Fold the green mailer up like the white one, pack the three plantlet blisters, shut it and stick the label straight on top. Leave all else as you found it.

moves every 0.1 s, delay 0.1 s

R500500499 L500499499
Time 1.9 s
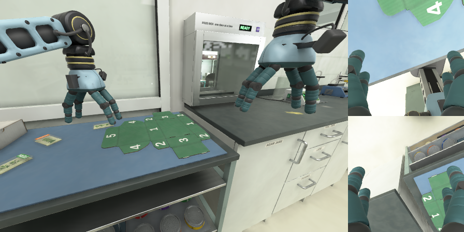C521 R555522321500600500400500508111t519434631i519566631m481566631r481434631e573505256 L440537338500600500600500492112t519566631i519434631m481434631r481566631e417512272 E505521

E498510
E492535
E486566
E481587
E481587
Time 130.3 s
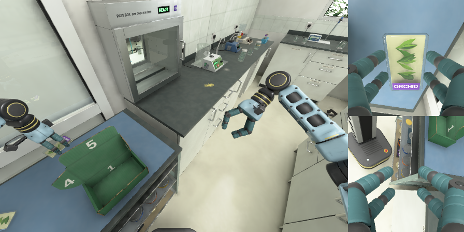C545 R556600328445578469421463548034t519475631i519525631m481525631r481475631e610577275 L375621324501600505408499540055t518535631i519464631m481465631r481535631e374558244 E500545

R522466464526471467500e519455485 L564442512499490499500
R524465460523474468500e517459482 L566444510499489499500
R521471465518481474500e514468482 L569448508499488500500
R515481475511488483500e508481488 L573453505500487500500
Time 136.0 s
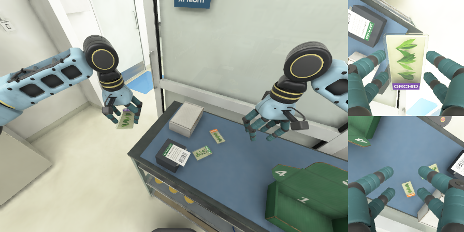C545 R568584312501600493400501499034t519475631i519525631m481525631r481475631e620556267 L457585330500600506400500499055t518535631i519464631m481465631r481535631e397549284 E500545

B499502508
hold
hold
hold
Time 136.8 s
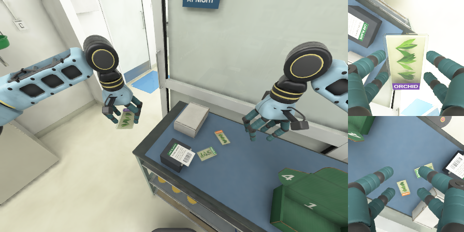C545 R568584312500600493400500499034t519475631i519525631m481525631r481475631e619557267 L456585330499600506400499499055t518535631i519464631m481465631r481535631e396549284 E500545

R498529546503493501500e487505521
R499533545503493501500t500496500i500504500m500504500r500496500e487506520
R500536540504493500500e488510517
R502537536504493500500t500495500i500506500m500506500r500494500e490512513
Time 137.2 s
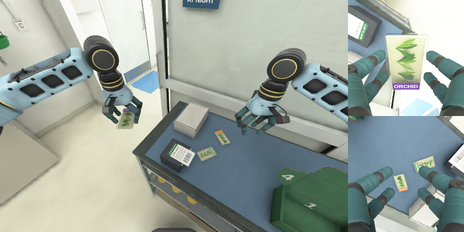C545 R567592324500600494400499493036t519473631i519526631m481526631r481474631e616558272 L456585330499600506400499499055t518535631i519464631m481465631r481535631e396549284 E500545

R503540533504493500500t500496500i500505500r500495500e490514512
R503542532504493500500t500495500i500506500m500506500r500494500e490514511
R503544531504494500500t500495500i500506500m500505500r500495500e488514513
R503545531504493500500t500495500i500506500m500506500r500495500e488514512
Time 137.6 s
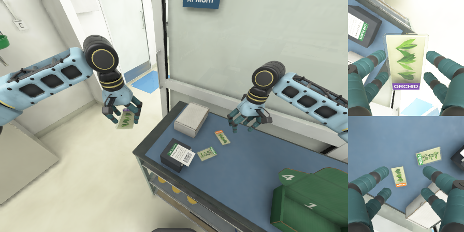C545 R568604336500600497401499486048t519468631i519532631m481532631r481468631e613561276 L456585330499600506400499499055t518535631i519464631m481465631r481535631e396549284 E500545

R503546531504493500500t500494500i500506500m500506500r500494500
R504547530504493501500t500495500i500505500m500506500r500494500
R504552531505493501500t500494500i500506500m500506500r500494500
R504558533505493500500t500495500i500505500m500505500r500494500
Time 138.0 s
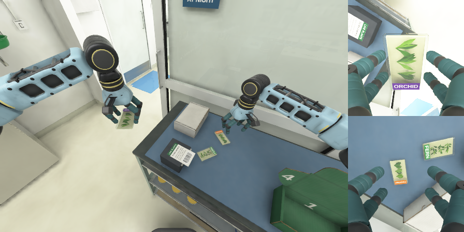C545 R569619346499600500402499479061t519461631i519539631m481539631r481462631e608566280 L456585330499600506400499499055t518535631i519464631m481465631r481535631e396549284 E500545

R505564535504493500500t500495500i500505500m500505500r500495500
R505565533504494500500t500497500
R504550524
hold
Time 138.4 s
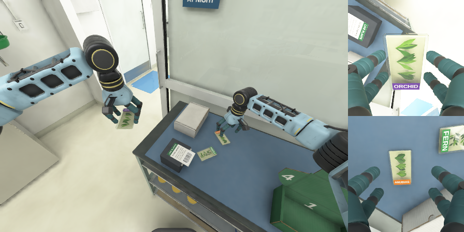C545 R570638358498600503404499472072t519455631i519544631m481544631r481456631e601573285 L456585330499600506400499499055t518535631i519464631m481465631r481535631e396549284 E500545

hold
R500502499501500499500
hold
hold
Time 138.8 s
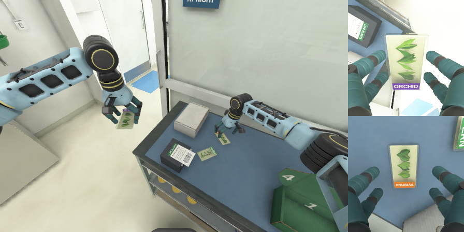C545 R571645361498600505405500470073t519455631i519545631m481545631r481455631e597576287 L456585330499600506400499499055t518535631i519464631m481465631r481535631e396549284 E500545

hold
hold
hold
hold
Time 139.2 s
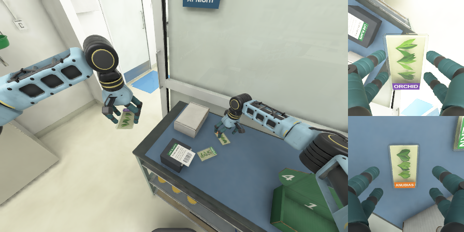C545 R571645361499600505405500470073t519455631i519545631m481545631r481455631e597576287 L456585330499600505400499499055t518535631i519464631m481465631r481535631e396549284 E500545

hold
R502509500
R505520502
R506527502
R505527501
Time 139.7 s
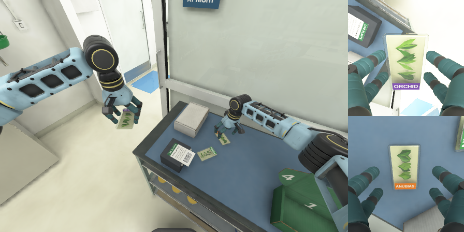C545 R571648361499600505405500470073t519455631i519545631m481545631r481455631e596577287 L456585330499600506400499499055t518535631i519464631m481465631r481535631e396549284 E500545

R503524500
R501521499501500500500
R500514499
R500508498
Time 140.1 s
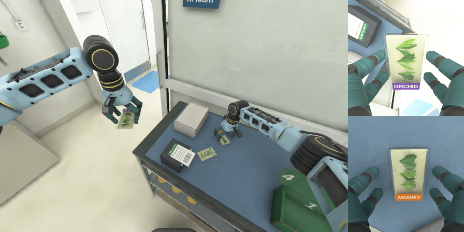C545 R572656362499600505405500470073t519455631i519545631m481545631r481455631e593580288 L456585330499600506400499499055t518535631i519464631m481465631r481535631e396549284 E500545

hold
Rt500506500i500494500m500493500r500506500
Rt500512500i500488500m500488500r500512500
Rt500504500i500497500m500498500r500502500
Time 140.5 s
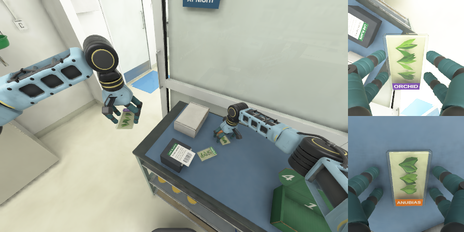C545 R573658362498600505405500470072t519456631i519545631m481544631r481456631e593581288 L456585330499600506400499499055t518535631i519464631m481465631r481535631e396549284 E500545

Rt500504500i500492500m500493500r500506500
Rt500505499i500491499m500491499r500507499
hold
Rt500505499i500492499m500492499r500507499
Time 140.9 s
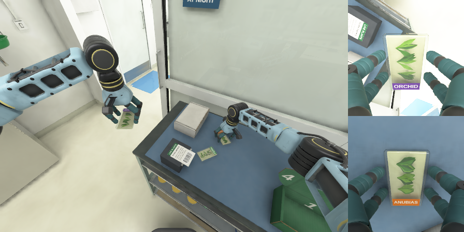C545 R573658362498600505405500470057t519464631i519537631m481535631r481464631e593581288 L456585330499600506400499499055t518535631i519464631m481465631r481535631e396549284 E500545

Rt500503500m500493500
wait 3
R500483499e504491502
R500465498e511483500
R499443493500502500500
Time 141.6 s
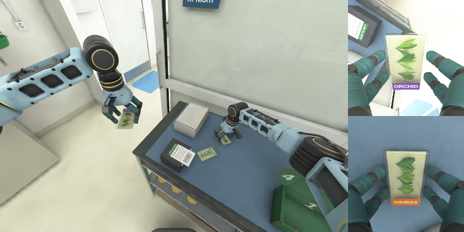C545 R573656362499600505405500470054t519465631i519536631m481535631r481464631e593581288 L456585330499600506400499499055t518535631i519464631m481465631r481535631e396549284 E500545

R498430485500505500500
R496422480500508500500
R495419478499510500500
R495417479499512501500
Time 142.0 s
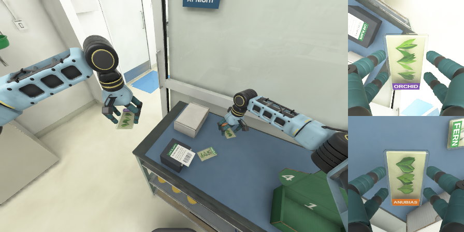C545 R572635358499600506403501475054t519465631i519536631m481535631r481464631e601573285 L456585330499600505400499499055t518535631i519464631m481465631r481535631e396549284 E500545

R495417481499512501500e513471494
R494416483499512500500
R493416485499512500500
R492416485499511500500
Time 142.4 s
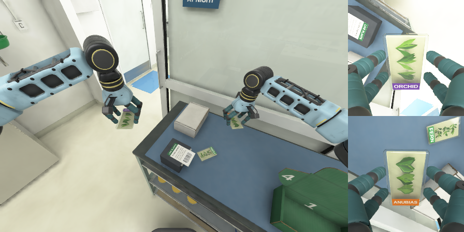C545 R570609353499600506401500488054t519465631i519536631m481535631r481464631e607564282 L456585330499600505400499499055t518535631i519464631m481465631r481535631e396549284 E500545

R491421486499510500500
R492442488
R495467493
hold
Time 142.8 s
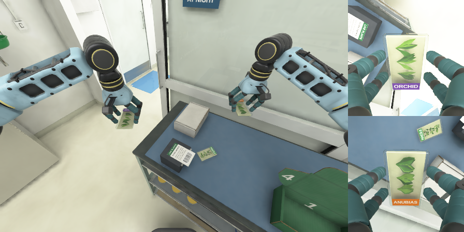C545 R568586349500600506400500498054t519465631i519536631m481535631r481464631e606556283 L456585330499600506400499499055t518535631i519464631m481465631r481535631e396549284 E500545

hold
hold
R500499498
hold
hold
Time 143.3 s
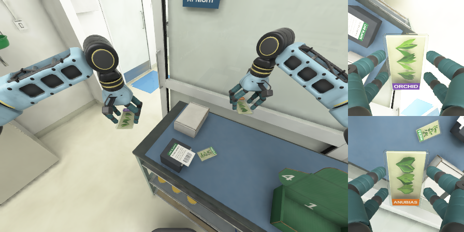C545 R568584349500600505400500498054t519465631i519536631m481535631r481464631e606555284 L456585330499600506400499499055t518535631i519464631m481465631r481535631e396549284 E500545

R500499497
hold
hold
hold
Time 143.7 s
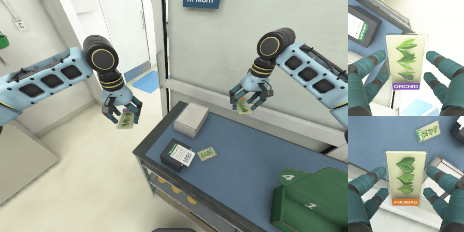C545 R568584348500600505400500498054t519465631i519536631m481535631r481464631e606555284 L456585330499600506400499499055t518535631i519464631m481465631r481535631e396549284 E500545

B500499499
B498495493
B495488481
B492478467
B488469453
